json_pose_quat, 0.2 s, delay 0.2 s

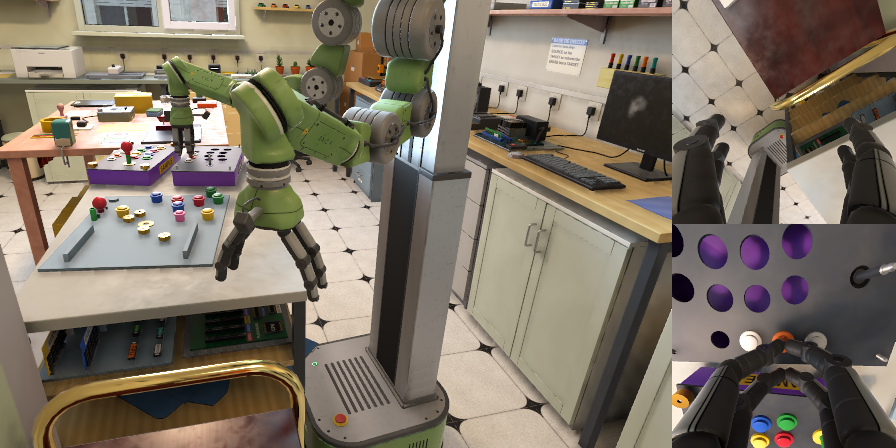R 483 -504 76, 0 -1 -100, 23 97 -1, 0, tips 19 -6 147, 18 8 146, -18 7 146, -18 -5 146. L 412 466 138, 0 -1 -100, 79 -62 1, 126, tips 18 74 147, 18 -74 147, -18 -74 147, -18 74 147. Base. Camera 536 1050 494, -33 -85 -41, -94 34 3
{"right": {"position": [0.483, -0.504, 0.076], "rotation": [0.003, 0.113, 0.994, -0.007], "gripper": 0.000, "thumb": [0.019, -0.006, 0.147], "index": [0.018, 0.008, 0.146], "middle": [-0.018, 0.007, 0.146], "ring": [-0.018, -0.005, 0.146]}, "left": {"position": [0.412, 0.466, 0.138], "rotation": [0.003, 0.899, 0.438, 0.001], "gripper": 0.126, "thumb": [0.018, 0.074, 0.147], "index": [0.018, -0.074, 0.147], "middle": [-0.018, -0.074, 0.147], "ring": [-0.018, 0.074, 0.147]}, "base": [0.000, 0.000, 0.000]}

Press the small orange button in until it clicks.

{"right": {"position": [0.482, -0.501, 0.068], "rotation": [0.001, 0.112, 0.994, -0.001], "thumb": [0.018, 0.006, 0.142], "index": [0.018, -0.009, 0.140], "middle": [-0.018, -0.005, 0.140], "ring": [-0.018, 0.007, 0.140]}, "left": {"position": [0.416, 0.463, 0.138], "rotation": [0.001, 0.899, 0.438, -0.001]}}
